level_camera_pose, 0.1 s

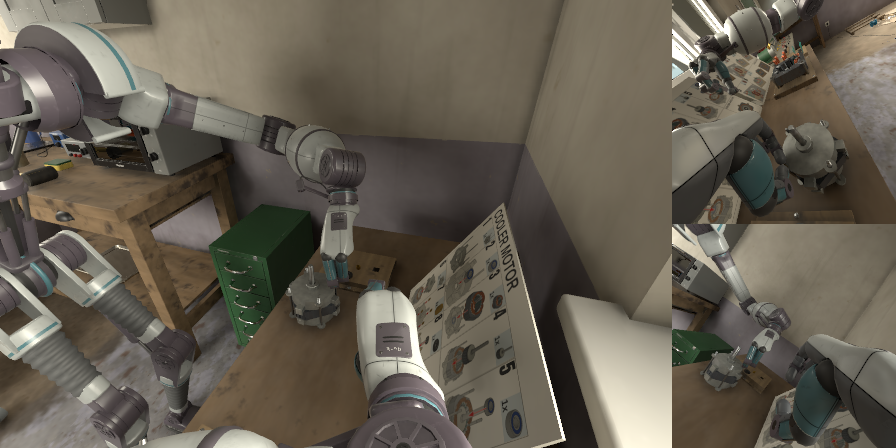R 46 365 295, 7 82 56, 10 -57 82, 19, tips 24 31 133, 25 86 135, 8 54 93. L -18 460 534, 1 100 1, 2 -1 100, 0, tips 25 -46 133, 27 -71 135, 9 -55 80. Base. Camera 535, -2 51 86, 100 4 0
R511591324507582556510443582019t500500500i500500500m500500500 L496615383501600501502499600000t500500500i500500500m500500500 B500500500

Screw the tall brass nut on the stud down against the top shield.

R512591324t500499500m500501500 L496615383501600501541499591000t501494497i501507497
